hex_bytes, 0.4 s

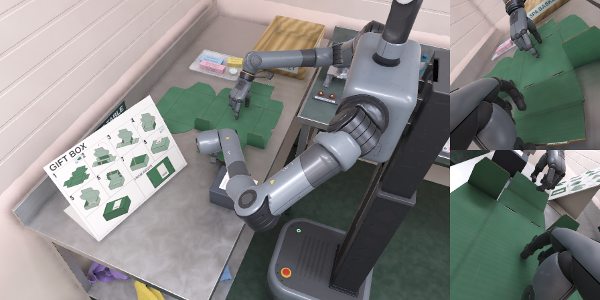R 65 1082 1220, -1 100 -1, -60 -1 -80, 51, tips 17 -1 123, 27 88 125, 6 44 74, -13 41 66. L -44 1054 951, -1 100 9, 2 9 -100, 30, tips 16 -14 108, 27 -77 109, 6 -44 75, -13 -40 67. Base. Camera 1099, 0 74 67, 100 0 0

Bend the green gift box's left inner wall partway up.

8008008008008008007558008008008008008008008008008008008008B065B68F800800800BC48008008008008008008008008008008008008008007FD
